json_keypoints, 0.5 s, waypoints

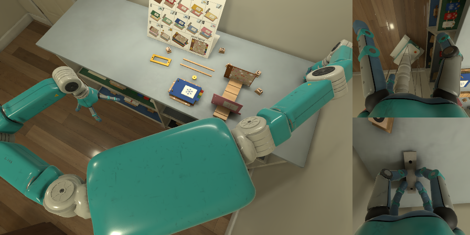R 261 -823 22, -1 1 -100, 99 -14 -1, 27, tips 0 -20 122, 19 0 122, 0 21 122, -20 0 123. L 408 231 158, 0 0 -100, 100 -9 0, 124, tips 0 69 123, 92 0 112, 0 -68 123, -96 0 109. Base. Camera -13 -50 845, 34 -5 -94, -30 -95 -6
{"right": {"points": [262.4, -823.9, 142.3, 238.2, -819.9, 22.5, 284.6, -826.7, 22.1], "thumb": [0.0, -19.6, 122.1], "index": [19.1, 0.0, 122.4], "middle": [0.0, 20.6, 122.5], "ring": [-20.2, 0.0, 123.1]}, "left": {"points": [408.0, 231.4, 278.3, 479.6, 224.7, 158.4, 336.4, 237.3, 158.3], "thumb": [0.0, 68.6, 123.3], "index": [92.4, 0.0, 111.9], "middle": [0.0, -68.5, 123.2], "ring": [-96.0, 0.0, 108.7]}, "base": [0.0, 0.0, 0.000]}

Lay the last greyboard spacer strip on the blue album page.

{"right": {"points": [279.5, -730.1, 254.0, 262.5, -728.9, 134.2, 294.3, -730.4, 133.9], "thumb": [0.0, -13.3, 119.5], "index": [7.9, 0.0, 117.8], "middle": [0.0, 9.9, 118.1], "ring": [-7.4, 0.0, 117.6]}, "left": {"points": [407.9, 231.7, 278.3, 479.3, 225.0, 158.4, 336.8, 237.6, 158.3], "thumb": [0.0, 68.5, 123.3], "index": [96.4, 0.0, 107.9], "middle": [0.0, -68.4, 123.3], "ring": [-96.2, 0.0, 109.1]}, "base": [0.1, 0.0, 0.000]}
